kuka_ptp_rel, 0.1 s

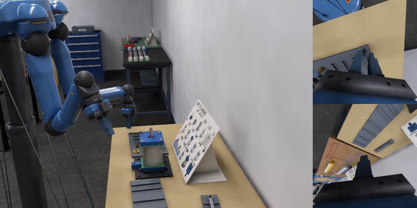R joints 40 4 140 0 -113 0, 383 -469 333, 40 -33 -86, 64 77 0, 0. L joints 5 0 97 0 -97 -30, 433 248 64, 0 0 -100, 41 91 0, 21. Torso joints 845. Base. Camera 504 -1656 843, 5 95 -32, 100 -6 -3

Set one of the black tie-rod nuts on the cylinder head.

R: GRIP(0.2)
L: PTP_REL {A1 -0.07, A2 0.04, A3 -2.01, A4 0.00, A5 1.93, A6 2.01}
